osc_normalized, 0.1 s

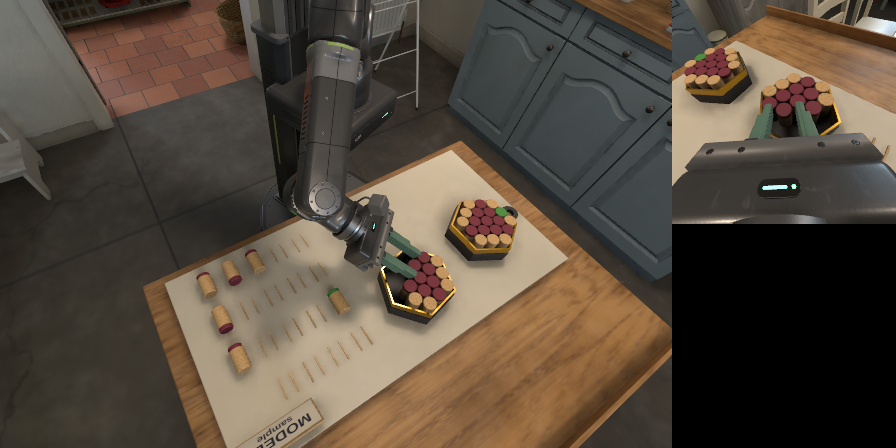R 500 -364 72, 79 33 -51, 38 -93 0, 32. Base. Camera 565 -695 632, -32 45 -83, 77 63 4

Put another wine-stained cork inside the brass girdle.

[0.000, 0.000, 0.000, 0.000, 0.000, 0.000, 0.32, 0.000, 0.000, 0.000]
